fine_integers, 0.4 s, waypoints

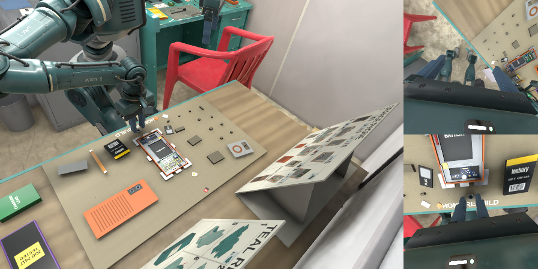R 265 -320 34, 0 1 -100, -45 -89 0, 22. L 414 -48 273, 0 0 -100, 0 -100 0, 110. Base. Camera 543 -834 614, -9 69 -72, 96 25 12
26502,-32005,3375,-30501,7318,77,2200,41410,-4767,27317,31414,23,5,11000,0,0,0

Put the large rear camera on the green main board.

26582,-32041,2394,-30419,7527,61,2200,41409,-4761,27314,31413,23,8,11000,2,-2,0
